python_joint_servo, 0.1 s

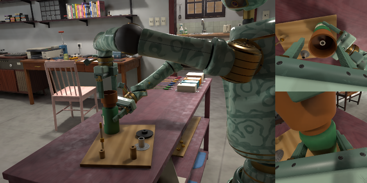R joints 94 -9 -129 45 -131 -33 -112, 618 196 85, 19 92 -34, 98 -20 -1, 69. L joints 119 26 -111 70 -102 100 -167, 617 193 198, 0 1 -100, 7 -100 -1, 86. Torso joints 238. Base. Camera -24 963 476, 52 -81 -27, -85 -52 -5
right.servo_j([1.649, -0.155, -2.251, 0.782, -2.281, -0.572, -1.948])
right.gripper.move(0.069)
left.servo_j([2.082, 0.454, -1.939, 1.221, -1.786, 1.751, -2.917])
left.gripper.move(0.086)
torso.move(0.238)
base.move(0.000, 0.000, 0.000)

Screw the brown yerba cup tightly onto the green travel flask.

right.servo_j([1.646, -0.156, -2.252, 0.777, -2.281, -0.574, -1.945])
right.gripper.move(0.064)
left.servo_j([2.149, 0.493, -1.940, 1.287, -1.779, 1.800, -2.917])
